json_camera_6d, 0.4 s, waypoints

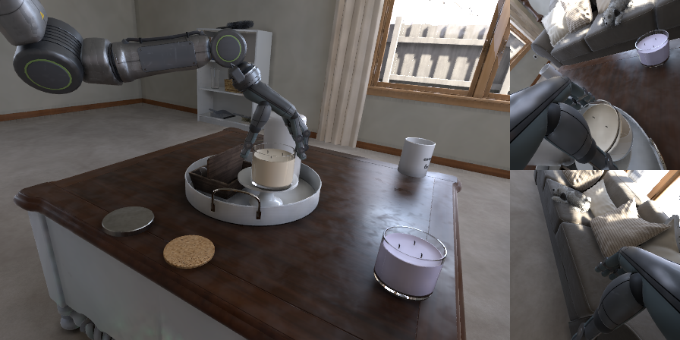R 238 181 -209, -6 92 38, 97 -3 24, 114, tips 18 -13 147, 25 124 148, 5 125 149, -15 125 145, -33 123 122. L 44 -41 692, -6 93 37, -99 0 -16, 114, tips 18 13 147, 25 -124 148, 5 -125 149, -15 -125 145, -33 -123 122. Camera 871, 6 -92 -38
{"right": {"position": [0.238, 0.181, -0.209], "rotation": [-0.231, -0.380, 0.896, 0.971, -0.030, 0.238], "gripper": 0.114, "thumb": [0.018, -0.013, 0.147], "index": [0.025, 0.124, 0.148], "middle": [0.005, 0.125, 0.149], "ring": [-0.015, 0.125, 0.145], "little": [-0.033, 0.123, 0.122]}, "left": {"position": [0.044, -0.041, 0.692], "rotation": [0.148, 0.376, -0.915, -0.987, -0.004, -0.161], "gripper": 0.114, "thumb": [0.018, 0.013, 0.147], "index": [0.025, -0.124, 0.148], "middle": [0.005, -0.125, 0.149], "ring": [-0.015, -0.125, 0.145], "little": [-0.033, -0.123, 0.122]}}

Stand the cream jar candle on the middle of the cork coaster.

{"right": {"position": [0.238, 0.181, -0.209], "rotation": [-0.231, -0.380, 0.896, 0.971, -0.031, 0.238], "gripper": 0.114, "thumb": [0.018, -0.013, 0.147], "index": [0.025, 0.124, 0.148], "middle": [0.005, 0.125, 0.149], "ring": [-0.015, 0.125, 0.145], "little": [-0.033, 0.123, 0.122]}, "left": {"position": [0.043, -0.031, 0.696], "rotation": [0.159, 0.384, -0.909, -0.985, 0.002, -0.172], "gripper": 0.114, "thumb": [0.018, 0.013, 0.147], "index": [0.025, -0.124, 0.148], "middle": [0.005, -0.124, 0.149], "ring": [-0.015, -0.125, 0.145], "little": [-0.033, -0.123, 0.122]}}
